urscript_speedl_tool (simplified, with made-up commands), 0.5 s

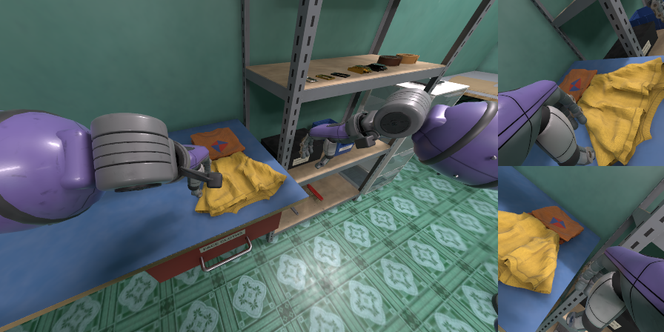R 184 306 380, -9 99 9, -57 -12 81, 35, tips 15 22 124, 21 71 126, 4 72 126, -12 73 122. L -112 289 268, -6 99 12, -6 12 -99, 36, tips 14 -21 124, 22 -72 125, 4 -72 125, -13 -72 122. Base. Head -14 41. Camera 1192, 0 66 75, 100 0 0

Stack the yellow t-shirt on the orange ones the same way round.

right: speedl(in_tool([0.109, 0.060, -0.004, -0.01, -0.04, -0.31]), a=5)
right: rq_move(162)
right: set_thumb([0.000, 0.000, 0.000])
right: set_index([0.000, 0.000, 0.000])
right: set_middle([0.000, 0.000, 0.000])
right: set_ring([0.000, 0.000, 0.000])
left: speedl(in_tool([0.000, 0.000, 0.000, 0.00, 0.00, 0.00]), a=5)
left: rq_move(160)
left: set_thumb([0.000, 0.000, 0.000])
left: set_index([0.000, 0.000, 0.000])
left: set_middle([0.000, 0.000, 0.000])
left: set_ring([0.000, 0.000, 0.000])
set_base([0.000, 0.000, 0.000])
set_head([0.00, 0.00])
